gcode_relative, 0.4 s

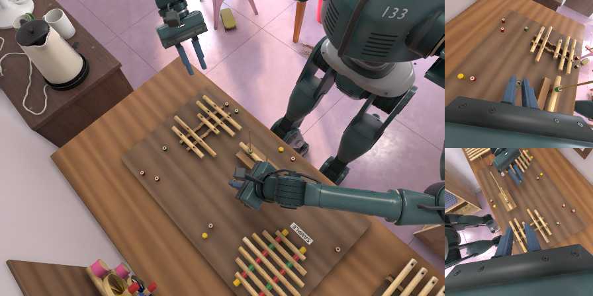R 428 -236 1115, 18 55 -82, 95 -31 0, 25. L 538 2 942, 18 -67 -72, -97 -25 0, 13. Base. Camera 679 217 1721, -21 -36 -91, -72 68 -10

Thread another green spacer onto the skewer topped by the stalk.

T2 G91 G1 X-41.2 Y41.2 Z67.4 A0.0 B0.0 C0.0 S0.0
